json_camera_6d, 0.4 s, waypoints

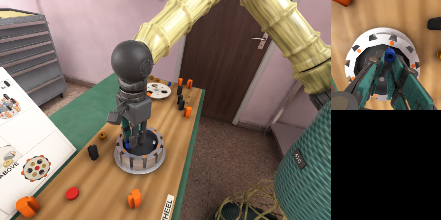R -92 81 474, -10 79 60, -72 -48 51, 17. Camera 463, 10 -79 -60
{"arm": {"position": [-0.092, 0.081, 0.474], "rotation": [-0.689, 0.383, -0.615, -0.718, -0.477, 0.507], "gripper": 0.017}}

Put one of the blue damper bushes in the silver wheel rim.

{"arm": {"position": [-0.095, 0.102, 0.489], "rotation": [-0.689, 0.383, -0.615, -0.718, -0.477, 0.507], "gripper": 0.000}}
